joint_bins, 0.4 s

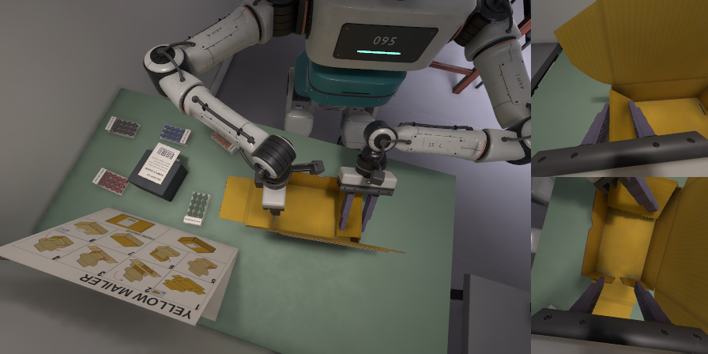R joints 94 49 -89 103 95 -90 -34, 459 -211 832, 2 6 -100, 100 -1 2, 69. L joints 84 16 -96 110 40 -88 97, 512 1 799, 66 -3 -75, -2 -100 2, 42. Torso joints 232. Base. Camera 642 -226 1501, -34 -3 -94, -8 100 0

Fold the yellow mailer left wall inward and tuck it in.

129 127 128 128 128 127 129 144 123 132 99 146 70 120 159 14 127 128 128 128
